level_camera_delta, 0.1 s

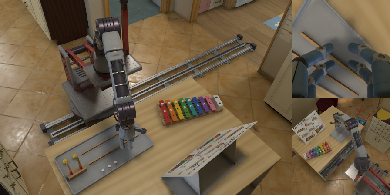R -65 1122 695, 1 100 0, -16 0 -99, 25, tips 19 -21 146, 18 20 147, -18 20 146, -18 -20 146. Base. Camera 1204, 2 75 66, 100 -2 0

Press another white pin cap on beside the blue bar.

R453504460499524500501t500500500i500500500m500500500r500500500
